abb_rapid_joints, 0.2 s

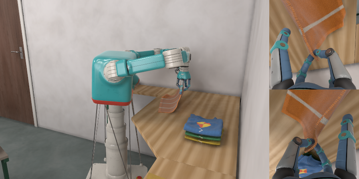R joints 103 37 -83 93 103 -82 95, 457 -58 162, 3 1 -100, 94 -33 2, 0, tips 0 -9 120, 85 0 118, 0 4 118, -83 0 119. L joints 78 60 -57 97 -88 96 -120, 497 253 163, 3 -6 -100, -99 -12 -2, 0, tips 0 7 120, 75 0 121, 0 -5 119, -83 0 119. Torso joints 368. Base. Camera 240 -1456 564, -7 96 -28, 100 7 0
T_ROB_R: MoveAbsJ [103.1,37.5,-83.2,93.3,103.1,-82.0,94.8], vmax, fine, tool0;
T_ROB_R: g_MoveTo 0.0;
T_ROB_R: Set_thumb [0.0,-8.5,119.9];
T_ROB_R: Set_index [84.6,0.0,117.8];
T_ROB_R: Set_middle [0.0,4.2,118.4];
T_ROB_R: Set_ring [-83.0,0.0,118.8];
T_ROB_L: MoveAbsJ [77.6,60.0,-57.0,96.9,-87.7,96.1,-120.2], vmax, fine, tool0;
T_ROB_L: g_MoveTo 0.0;
T_ROB_L: Set_thumb [0.0,6.6,120.2];
T_ROB_L: Set_index [75.4,0.0,121.5];
T_ROB_L: Set_middle [0.0,-5.4,119.5];
T_ROB_L: Set_ring [-83.1,0.0,118.8];
Set_torso [367.9];
Set_base [0.0,0.0,0.0];

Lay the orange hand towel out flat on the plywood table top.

T_ROB_R: MoveAbsJ [100.2,35.7,-84.5,88.0,100.7,-80.6,90.6], vmax, fine, tool0;
T_ROB_R: Set_thumb [0.0,10.4,105.9];
T_ROB_R: Set_index [85.1,0.0,117.6];
T_ROB_R: Set_middle [0.0,-21.2,96.6];
T_ROB_R: Set_ring [-85.1,0.0,117.6];
T_ROB_L: MoveAbsJ [77.0,55.9,-59.2,90.3,-91.0,94.2,-123.7], vmax, fine, tool0;
T_ROB_L: Set_thumb [0.0,-12.3,105.4];
T_ROB_L: Set_index [75.1,0.0,121.6];
T_ROB_L: Set_middle [0.0,21.4,96.0];
T_ROB_L: Set_ring [-84.3,0.0,117.5];
